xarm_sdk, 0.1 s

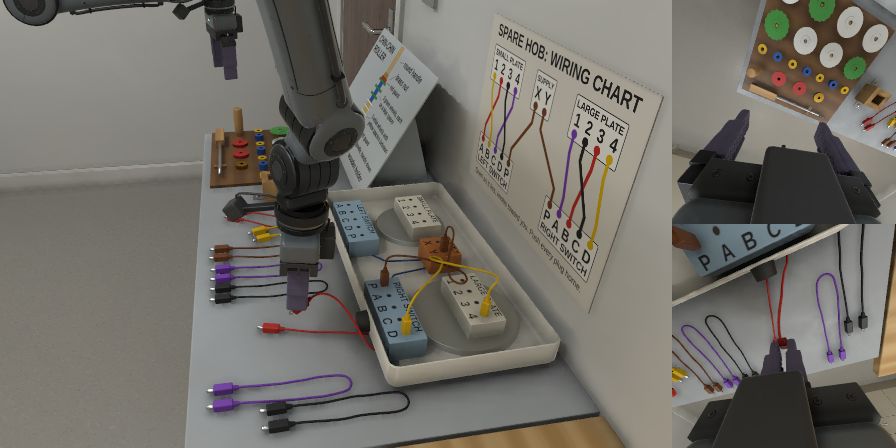R 133 -450 88, -6 2 -100, -38 -93 0, 11. L 214 238 215, 0 0 -100, 0 -100 0, 94. Base. Camera -61 -1012 589, 35 77 -54, 91 -40 1
right.set_servo_cartesian([132.7, -449.7, 87.7, 179.9, 3.9, -22.1])
right.set_gripper_position(97)
left.set_servo_cartesian([214.3, 238.4, 215.1, 179.9, 0.0, 0.0])
left.set_gripper_position(850)
base.move(0.0, 0.0, 0.0)

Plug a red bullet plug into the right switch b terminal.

right.set_servo_cartesian([153.8, -455.3, 93.2, 180.2, -7.8, -19.0])
right.set_gripper_position(0)
left.set_servo_cartesian([214.5, 238.5, 215.1, 180.0, 0.0, 0.0])
